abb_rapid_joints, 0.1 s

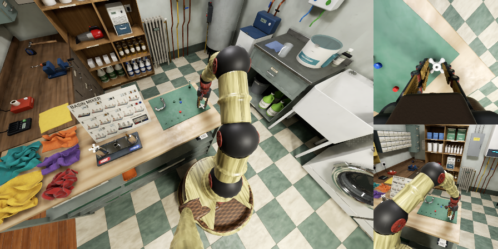R joints 19 24 31 85 0 41 20, 600 -200 46, -1 1 -100, -65 -76 0, 39. Torso joints 245. Base. Camera 42 162 861, 46 -19 -87, -38 -93 0
MoveAbsJ [19.5,24.3,30.6,84.5,0.4,40.6,20.5], vmax, fine, tool0;
g_MoveTo 38.8;
Set_torso [245.5];
Set_base [0.0,0.0,0.0];

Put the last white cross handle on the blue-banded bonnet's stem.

MoveAbsJ [14.4,19.6,31.2,88.6,0.6,40.7,25.3], vmax, fine, tool0;
g_MoveTo 30.7;
Set_base [0.0,0.1,0.0];
